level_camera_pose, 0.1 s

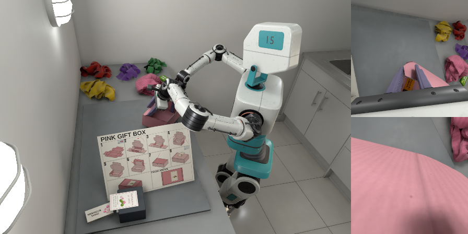R 40 1021 1336, -20 98 2, 35 5 93, 13. L -92 864 1118, -42 84 33, -14 -42 89, 38. Base. Camera 1932, 4 63 78, 100 -6 0
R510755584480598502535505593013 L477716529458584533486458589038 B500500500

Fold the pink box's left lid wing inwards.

R509756584481598502535505594007 L477718529461586533485459590048 B500499499
